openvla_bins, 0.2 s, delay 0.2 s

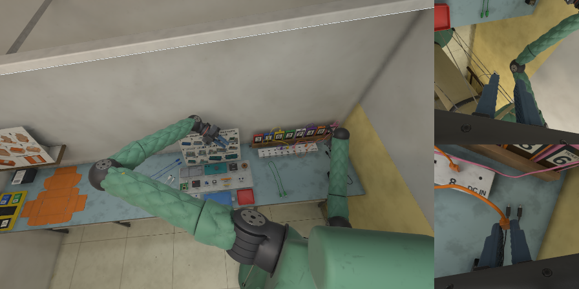R 748 -7 1360, 23 22 95, 75 -66 -3, 11. L 45 0 1140, 81 56 18, 53 -57 -63, 22. Base. Camera 1422, -11 -51 -85

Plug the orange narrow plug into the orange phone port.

128 95 137 167 112 170 0 128 128 128 128 128 128 51 128 128 128
